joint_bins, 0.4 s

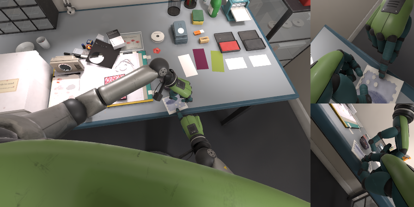R joints -15 31 -45 111 -46 -30 47, 352 -72 -21, 50 2 -87, 71 57 42, 0, tips 32 78 94, 29 110 121, 6 40 64, -10 38 59, -22 37 55. L joints 27 18 -51 92 58 -68 -46, 428 -26 22, 0 -1 -100, 0 100 -1, 9, tips 17 -28 106, 18 -61 107, 6 -44 74, -10 -41 66, -21 -39 59. Camera 107 14 681, 39 9 -92, 23 -97 0

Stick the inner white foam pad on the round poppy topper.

128 128 128 128 128 128 128 0 128 128 128 128 128 127 128 128 128 128 128 128 128 128 128 130 126 127 123 132 129 120 8 129 121 127 129 132 126 128 128 128 128 128 127 128 128 128
